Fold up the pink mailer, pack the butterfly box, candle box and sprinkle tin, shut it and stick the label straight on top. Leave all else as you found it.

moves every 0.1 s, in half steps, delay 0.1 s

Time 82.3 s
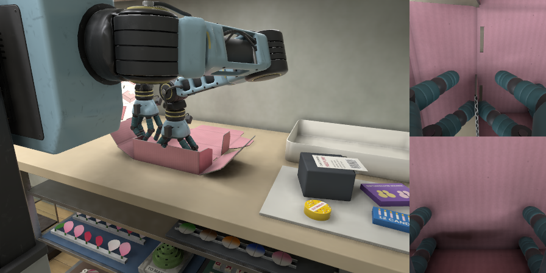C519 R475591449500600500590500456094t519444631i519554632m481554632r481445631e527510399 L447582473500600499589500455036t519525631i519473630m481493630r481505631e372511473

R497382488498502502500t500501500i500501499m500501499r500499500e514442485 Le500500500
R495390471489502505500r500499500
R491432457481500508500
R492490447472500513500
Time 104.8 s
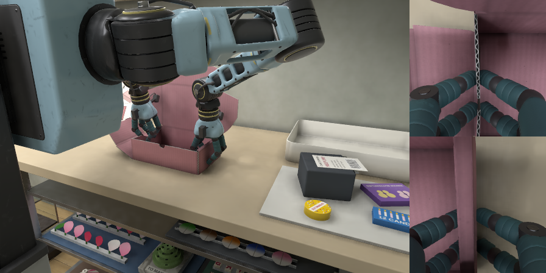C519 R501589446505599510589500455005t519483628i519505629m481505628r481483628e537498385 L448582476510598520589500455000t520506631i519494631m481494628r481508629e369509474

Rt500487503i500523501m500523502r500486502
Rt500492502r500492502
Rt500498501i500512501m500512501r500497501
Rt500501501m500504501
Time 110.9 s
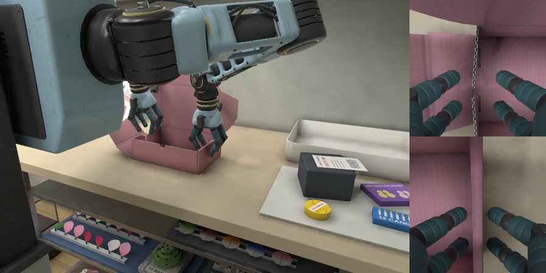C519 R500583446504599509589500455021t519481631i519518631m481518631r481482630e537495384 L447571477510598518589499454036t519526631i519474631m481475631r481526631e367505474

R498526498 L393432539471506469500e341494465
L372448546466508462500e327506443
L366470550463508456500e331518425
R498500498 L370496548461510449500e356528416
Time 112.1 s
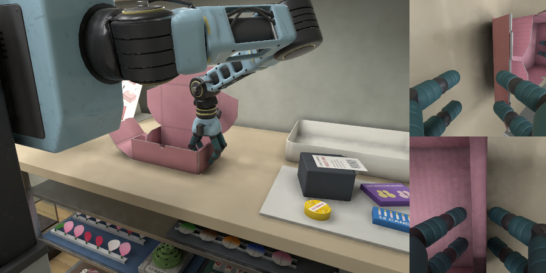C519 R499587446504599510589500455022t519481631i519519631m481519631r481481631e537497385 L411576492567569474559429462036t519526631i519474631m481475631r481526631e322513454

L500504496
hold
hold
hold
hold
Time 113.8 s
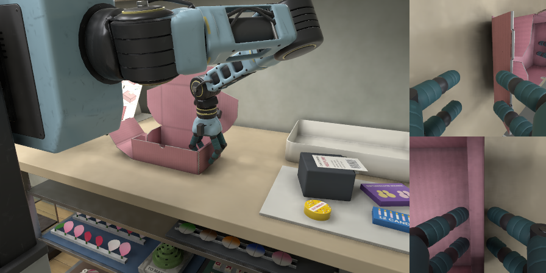C519 R500587446504599510589500455018t519483631i519518631m481517631r481483631e537497385 L411577491569568473557427463036t519526631i519474631m481475631r481526631e323514455

Rt500505500i500496500m500496500r500504500 L555482472488502477500
Rt500505500i500496500m500496500 L564486467487504472500
Ri500495500m500501500r500504500 L571498461485502472500e530526519
Rt500500499i500501500r500504501 L575516460487502472500
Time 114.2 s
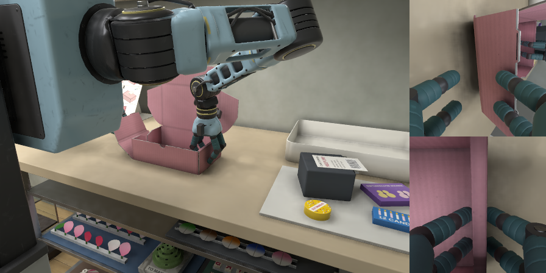C519 R500587446504599510589500455008t519489632i519513631m481513631r481488631e537497385 L421574486577555468546417467036t519526631i519474631m481475631r481526631e325516456

L571526461490502481500
Rt500506498i500491497m500492498r500506498 L562524467
Rt500516492i500475488m500477489r500520488 L551512471
Rt500524486i500463477m500465478r500532477 L543498477504498502500r500501500
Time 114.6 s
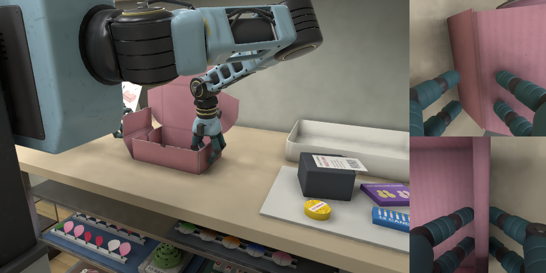C519 R500587446505599510589500455009t519490631i519515632m481515631r481490632e537498385 L432576481582543463535410472036t519526631i519474631m481475631r481526631e331522460

Rt500525484i500462473m500463474r500534474 L539488478505498507500
Rt500524485i500462473m500464475r500533475 L537484478505498509500
L534488480503500508500r500501501
Rr500532476 L530492481503498508500
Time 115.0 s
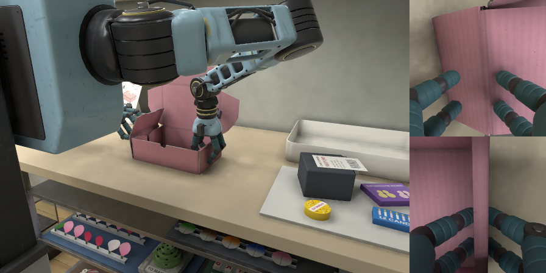C519 R500587446505599510589500455003t519493630i519512631m481512630r481493630e537498385 L440576477582546464537412471036t519526631i519474631m481475631r481525631e334522461

L524500484508498515500
L520508486515496528500
L515514488520496540500e537446530
L513518489523494547500r500502501
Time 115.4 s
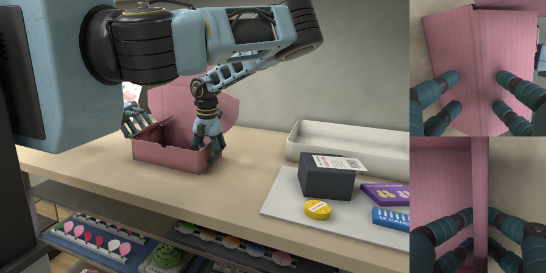C519 R500588446505599510589500455003t519493630i519512631m481512630r481493630e537498385 L444576475578553467544416468036t519526631i519474631m481475631r481525631e336519463

L511522491525494547500
L509526491525494547500r500501501
L509530493525496545500
L507530495523494545500r500497500
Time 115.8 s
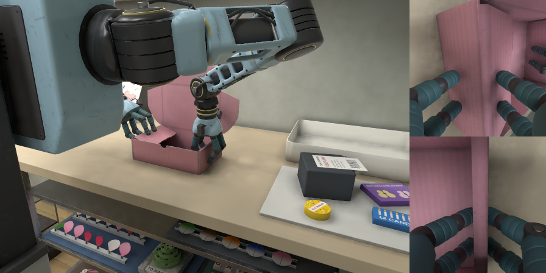C519 R500588446505599510589500455003t519493630i519512631m481512630r481493630e537498385 L446579473564573476562432461036t519526631i519474631m481474631r481529631e344509469

R498498500 L504528496523494545500r500496500
L502524496523494545500r500495500
L502520496523496545500r500495500
L505516494525494545500r500495499
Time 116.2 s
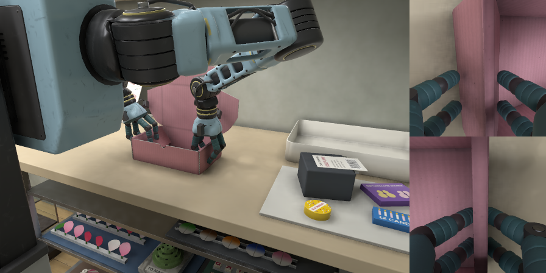C519 R500587446505599510589500455003t519493630i519512631m481512630r481493630e537498385 L447584473544589488578456456037t519527631i519474631m481474631r481529632e356501472

L502512496522496539500r500494499
Lt499499500
L498502498507498511500r500495499
hold
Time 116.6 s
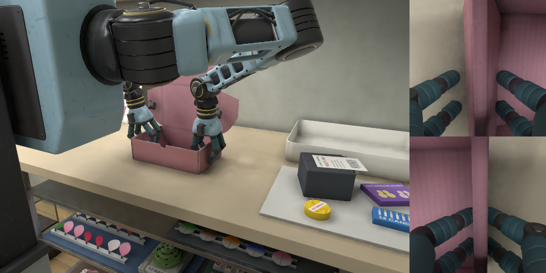C519 R500587446505599510589500455003t519493630i519511631m481512630r481493630e536498385 L448587473520598501587483454036t519526631i519474631m481474631r481527632e370496473

hold
Lt501500500r500496499
L498500500502500502500t501495500i500505500m500504500r500497499
L498496498508500515500r500499500
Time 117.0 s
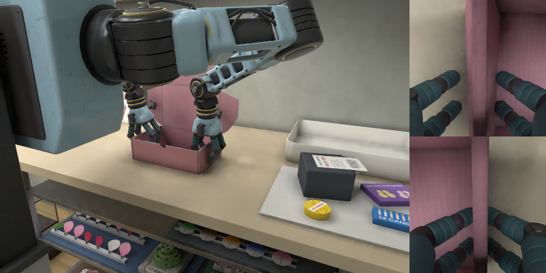C519 R500587446505599510589500455003t519493630i519511631m481512630r481493630e537498385 L447587473519598502588485454036t518526631i519474631m481474631r481526631e370495473

R498502498 L498492498513498528500t500498500i500505500e559480492
Rr500532477 L496494500513498528500t500501500i500505500m500504500e555480492
R500504498 L494498501i500505500m500504501
R500506498 L492502503i500505500r500499500
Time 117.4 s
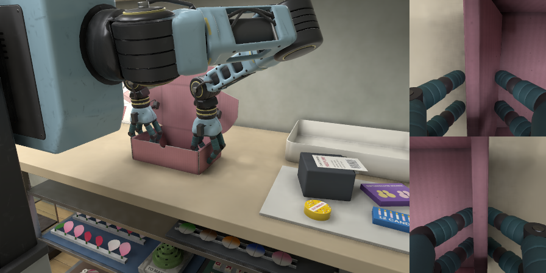C519 R500588446505599510589500455003t519493630i519511631m481511630r481493630e536498385 L447587473506599508589499455029t519525632i519480631m481479631r481527631e377493472

L490504503i500505500m500504501
L492506501i500505500m500506500
R500506498 Li500505500m500506500
L496506500i500505500m500506500r500499500
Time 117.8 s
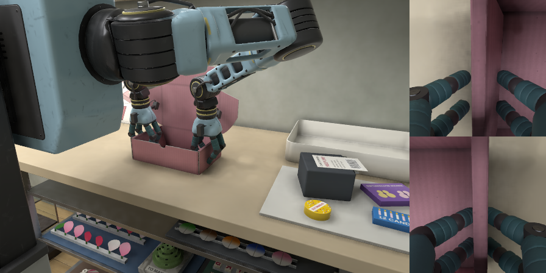C519 R500588446505599510589500455003t519493630i519511631m481511630r481493630e536498385 L446587473505599509589500455025t519527632i519486631m481484632r481528632e378492472

L496508500i500505500m500506500
Li500505500m500506500
L498508500i500501500m500506500
L498510500t500494498i500508497m500508497r500491498
L498512500t500483495i500522488m500522488r500474492
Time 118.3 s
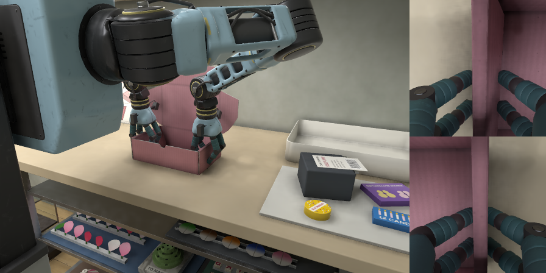C519 R500588446505599510589500455003t519493630i519511631m481511630r481493630e536498386 L446587473505599509589500455021t519527632i519490632m481490632r481529632e378493472

L498512500t500473489i500534477m500533476r500461482
L496512500t500471488i500537473m500536472r500458479
L498512500
Ri500462472m500464475r500531478 Lt500483493i500531476m500531476r500473486
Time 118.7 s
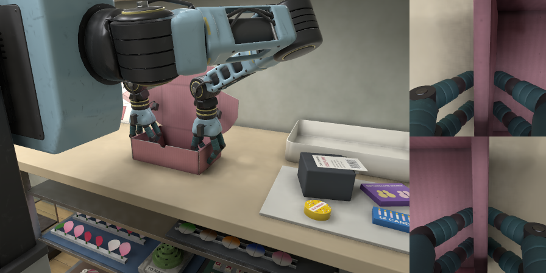C519 R500588446505599510589500455003t519493630i519512631m481512630r481493630e536498385 L445588473504599509589500455003t519516628i519497629m481497629r481516628e378493472

Li500530477m500530477
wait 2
R498500500 L502500496
R496494500 L500492498
R483486504 L486486500
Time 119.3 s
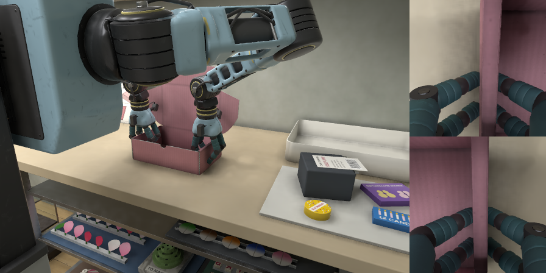C519 R500588446505599510589500455003t519493630i519511631m481512630r481493630e536498385 L445589473504599509589500455003t519516628i519497628m481497628r481516628e378493472

R465480508500498500500 L470480503500498500500
R442482514500496500500 L445484506500496498500
R430490516 L433492507e427508504
R442506514 L443504506
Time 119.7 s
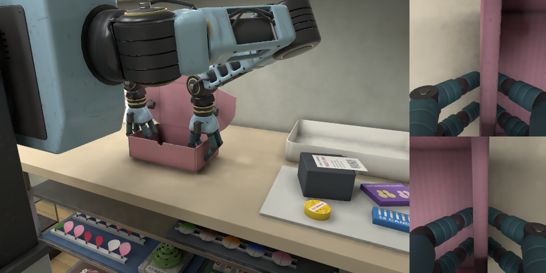C519 R496585447505599509590500456003t519493630i519511631m481512630r481493630e535497388 L441586474504599510590501456003t519516628i519497628m481497628r481516628e373491472

R461516510502498502500 L466516502498498500500
R481520504 L486518500
R494516499 L498516498
R498510498 L502508496
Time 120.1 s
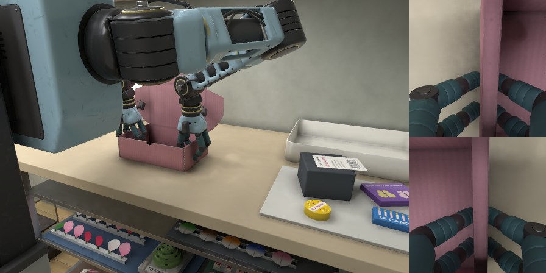C519 R488587450505599509590500457003t519493630i519512631m481512630r481493630e532498393 L433588476504599509590500457003t519516628i519497628m481497628r481516628e366494473

R498506498500500500500
L502506496
Rr500530479
hold
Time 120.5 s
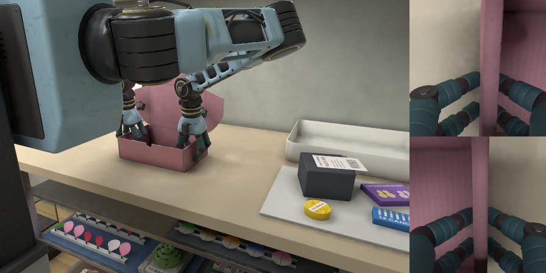C519 R489588450505599510590500457003t519493630i519511631m481512630r481493630e532498393 L433589476504599509590500457003t519516628i519497628m481497628r481516628e366494473

hold
Lt500491497i500517490m500517490r500485494
Lt500501500i500501500m500501500r500501500
Lt500502500i500498500m500498500r500502500
Lt500504500i500496500m500496500r500504500
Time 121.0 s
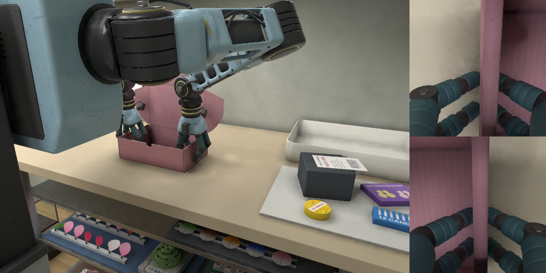C519 R489588450505599510590500457003t519493630i519511631m481512630r481493630e532498394 L433589476504599509590500457005t519518628i519496629m481496629r481518629e366494473

Lt500511501i500483501m500483501r500510501
Lt500514502i500475501m500475501r500513502
Lt500508502m500479501r500508502
Lt500500502i500489501m500489501r500502502
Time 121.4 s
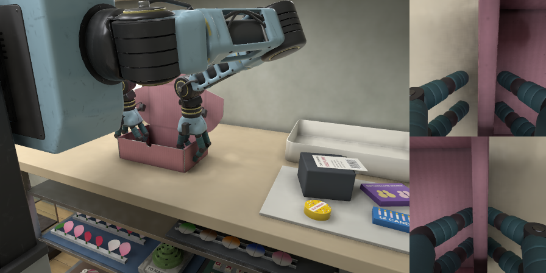C519 R489588450505599510590500457003t519493630i519511631m481511630r481493630e532498393 L434589476504600509590500457035t519529630i519479630m481479630r481528630e366495473

Lt500497501r500499501
hold
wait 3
Lt500501500
L502486498500500498500
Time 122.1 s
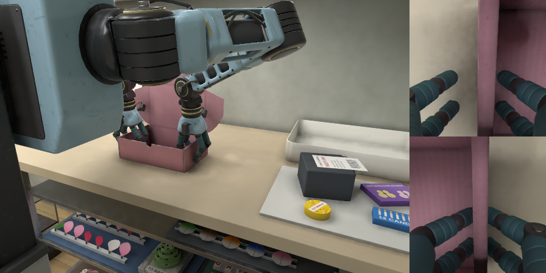C519 R489588450505599510590500457003t519493630i519511631m481511630r481493630e532498393 L434589475504600509590500457040t519528631i519472631m481472631r481528631e366495473

L506460499498502496500
L506436499495502489500
L502424502492502485500
L492426503488502483500
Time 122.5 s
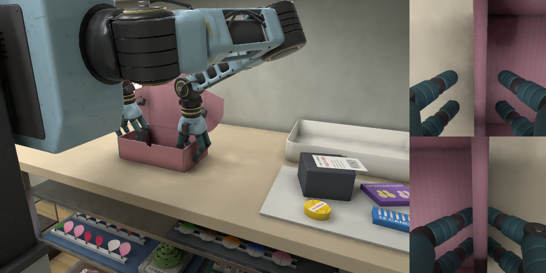C519 R489588450505599510590500457003t519493630i519511631m481511630r481493630e532498393 L435583475508599508590496456040t519528631i519472631m481472631r481528631e364493472

L479436504486502482500
Rt500524485i500462471m500464474r500530480 L469452505484502484500
L461476508481502488500
L465492508485500492500
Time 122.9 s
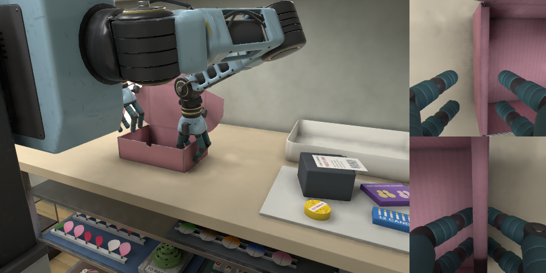C519 R489588450505599510590500457002t519493630i519511631m481511630r481493630e532498393 L431572476518598499588484456040t519528631i519472631m481472631r481528631e352491470

L477500506490500497500
hold
hold
hold
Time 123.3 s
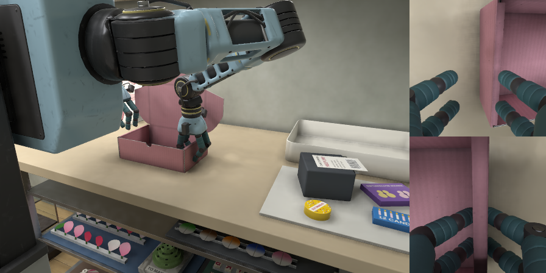C519 R489588450505599510590500457002t519493630i519511631m481511630r481493630e532498393 L428572477520598494588479457040t519528631i519472631m481472631r481528631e345493468

hold
hold
L498500500
hold
hold
L498500500
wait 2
Rt500513494i500478489m500480490r500516492 L500506498
Rt500499500i500499500m500499500r500499500 L500510498
Rt500498500i500502500m500502500r500498500 L500514500
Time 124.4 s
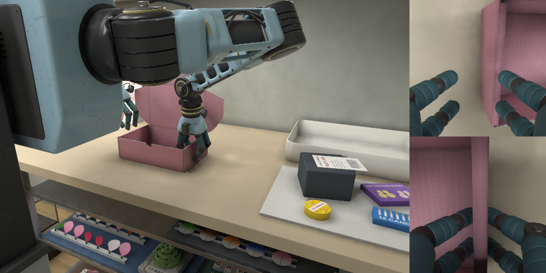C519 R489588450505599510590500457003t519493630i519512631m481512630r481492630e532498393 L428572477520598494588479457040t519528631i519472631m481472631r481528631e345493468

Rt500496500i500504500m500504500r500496500 L498516500
Rt500489500i500510500m500510500r500488500 L498520500
Rt500479500i500518499m500519500r500481500 L498522498
R498500498t500484501i500513500m500514501r500484501 L498526498
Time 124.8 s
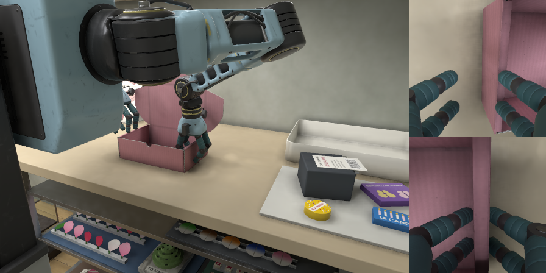C519 R488588450504599510590500457013t519487630i519516631m481516631r481487630e532499394 L428575477520598494588479457040t519528631i519472631m481472631r481528631e346494469

Rt500491501i500507500m500506500r500491500 L498530498
Ri500501500 L498532498t500499500e515504506
Rm500499500r500499500 L498532498t500497500i500504500m500504500r500497501
Lt500493499i500509498m500509498r500491499
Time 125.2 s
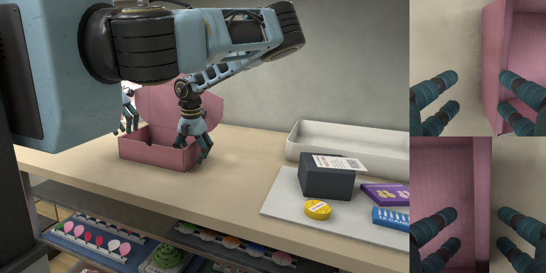C519 R488588449504599510590500457041t519471631i519528631m481529631r481473631e531499394 L428576477522597493587477457041t519529631i519472631m481472631r481530630e345495469

L498526500t500493499i500510498m500510498r500490499
L496516500t500492499i500509498m500509498r500489499
L496502500t500495500i500503499m500504499r500493500
L494488501t500498500i500498500m500499500r500496501
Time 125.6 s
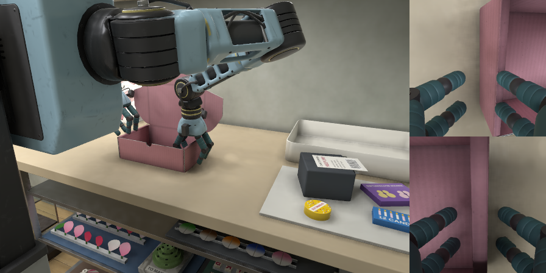C519 R488588449504599510590500457041t519471631i519528631m481528631r481472631e531499394 L428576477523597493587476457031t519527630i519480629m481480630r481527628e346495469

L494478499t500501501i500495501m500495501r500499502
L496480500i500494502m500494502r500501502
L498484496m500495501r500500501
Lt500503501i500494501m500493501r500504501
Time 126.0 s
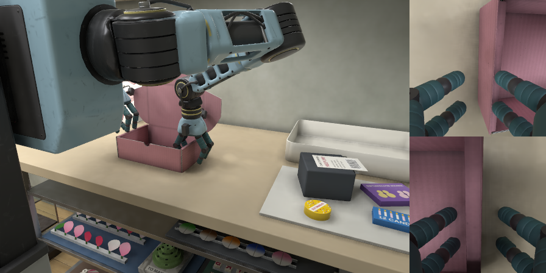C519 R488589450504599509590500457041t519471631i519528631m481528631r481472631e532499394 L427574478521598493588478457031t519525630i519478630m481479630r481524630e345493468

hold
hold
hold
R498482498t500488500i500512500m500512500r500487500 L500490498
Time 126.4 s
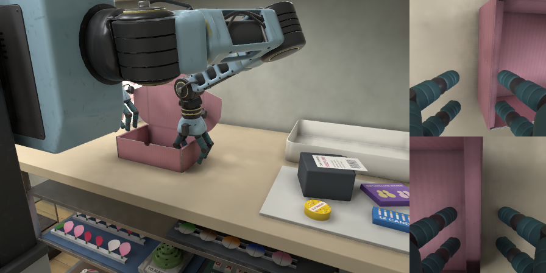C519 R488588450504599510590500457041t519471631i519528631m481528631r481472631e532499394 L427573477520598494588479457039t519528631i519473631m481473631r481528631e345493468

R500458498t500476500i500524500m500524500r500476500 L498478498
R500422498t500473500i500528500m500528500r500471500 L488456497500500498500
R502396496e507452477 L472440495501502494500
R513390489500504500500e512448463 L443434492503502488500
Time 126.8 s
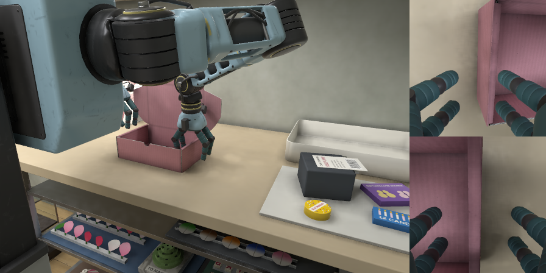C519 R488585450504599510590500457071t519455632i519542632m481542632r481458632e532496392 L427571477520598494588479457039t519528631i519473631m481472631r481528631e344492468

R530400479500508500500 L415434489504504484500
R567432459498520502500 L397438487504504480500
R599462440498528502500 L395442487502504480500
R627488427496536504500 L415454487502502484500
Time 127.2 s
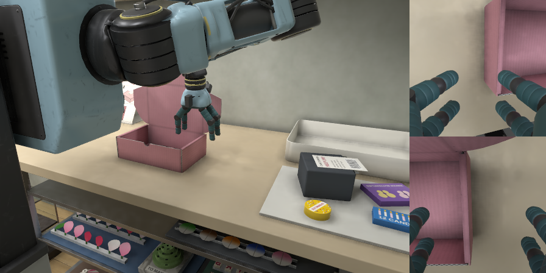C519 R491567448504599510589501455099t519443631i519557631m481557631r481442631e536489383 L418560476527596495586474455039t519528631i519473631m481472631r481528631e327494458

R637498422496538504500 L441468490501502490500
R643504423496538504500e527528378 L467482492
R645504427496538502500e517528385
R646506433496540502500e507530400
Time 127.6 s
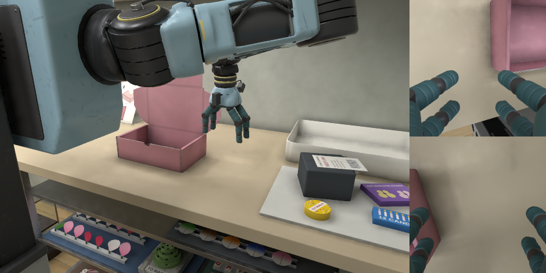C519 R515564435504600508577502436099t519442631i519558631m481557631r481442631e543493362 L403552475536593496582466454039t519528631i519473631m481472631r481528631e314501445

R648506438496540502500e502530412 L498500500500500500500
R650506438496540502500
R650506438498538502500
R650508438498538502500
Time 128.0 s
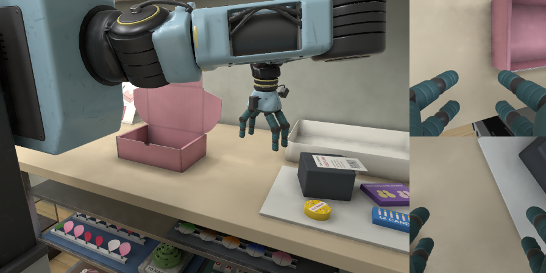C519 R539565425503600505560503420099t519442631i519558631m481557631r481442631e544498346 L403552475536593496582466454039t519528631i519473631m481472631r481528631e313502445

R649508440496540502500
R649506440496540500500
R649506440496540500500
R649506440496538500500 L498500498
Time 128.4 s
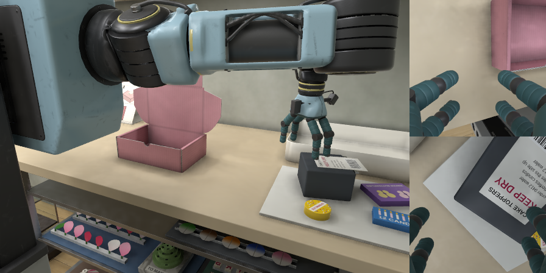C519 R564566415501600503541503409099t519442631i519558631m481557631r481442631e543501340 L403552475536593496582466454039t519528631i519473631m481472631r481528631e313502445

R650506438496538502500
R649504440498538502500
R643504441498538500500
R618504451498532498500
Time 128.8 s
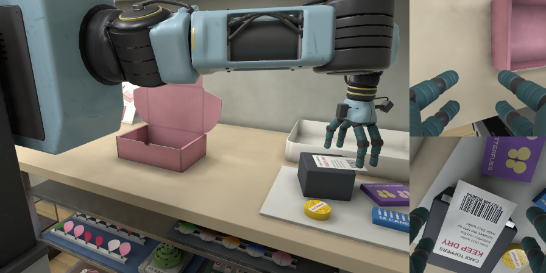C519 R586567407500600502523502403099t519442631i519558631m481557631r481442631e544501344 L403552474536593496582466454039t519528631i519473631m481472631r481528631e313502445

R588502463496524498500
R551500479498514498500
hold
R507500495
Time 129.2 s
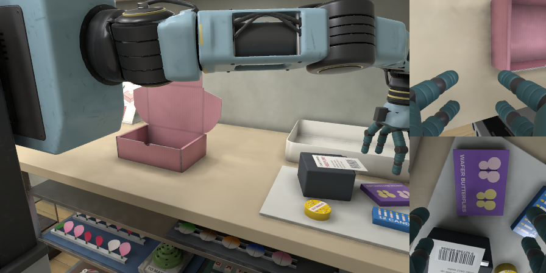C519 R605568399499600501505501400099t519442631i519558631m481557631r481442631e544502355 L403552474536593496582466454039t519528631i519473631m481472631r481528631e313502445

hold
hold
hold
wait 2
R496496500
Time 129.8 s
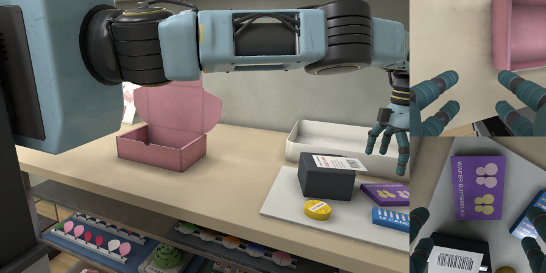C519 R607568399500600500504500400099t519442631i519558631m481557631r481442631e544502356 L403552475536593496582466454039t519528631i519473631m481472631r481528631e313502445

R494496499 L496498500
hold
hold
hold
R500514498
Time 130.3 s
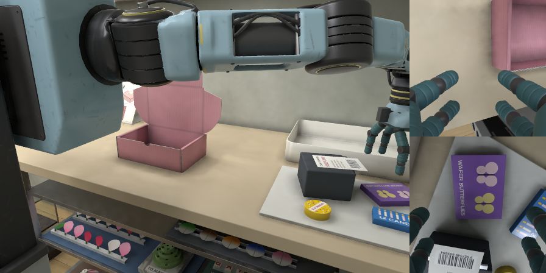C519 R607568399500600500504500400099t519442631i519558631m481557631r481442631e544502355 L403552475536593496582466454039t519528631i519473631m481472631r481528631e313502445

R502534498
R502564498
R502588498
R500594498
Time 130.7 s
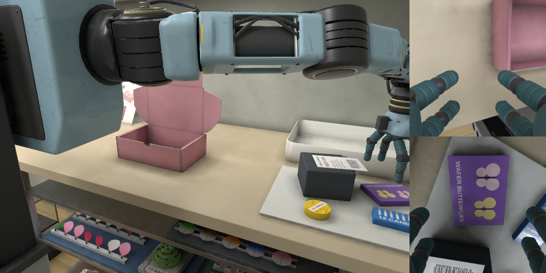C519 R608574399500600500504500400099t519442631i519558631m481557631r481442631e544504357 L403552475536593496582466454039t519528631i519473631m481472631r481528631e313502445

R500586498
R498562500 L498500498
R498540498
hold
